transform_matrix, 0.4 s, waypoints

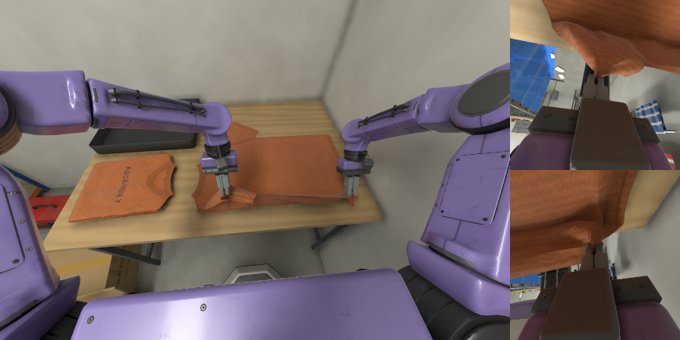R 384 -377 886, -60 0 -80, 1 -100 0, 7. L 382 65 974, -43 0 -90, 0 -100 0, 5. Base. Head -5 55. Camera 122 -6 1439, 57 -5 -82, -9 -100 0
right matrix: 0.802 0.005 -0.597 0.384 0.004 -1.000 -0.004 -0.377 -0.597 0.001 -0.802 0.886; gripper: 0.007
left matrix: 0.904 0.004 -0.428 0.382 0.003 -1.000 -0.004 0.065 -0.428 0.003 -0.904 0.974; gripper: 0.005
base: 0.000 0.000 0.000
head: -0.087 0.958

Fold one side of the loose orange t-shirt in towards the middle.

right matrix: 0.760 0.009 -0.650 0.414 0.008 -1.000 -0.004 -0.375 -0.650 -0.002 -0.760 0.881
left matrix: 0.914 0.004 -0.405 0.443 0.003 -1.000 -0.002 0.070 -0.405 0.001 -0.914 0.964; gripper: 0.001
head: -0.085 0.958
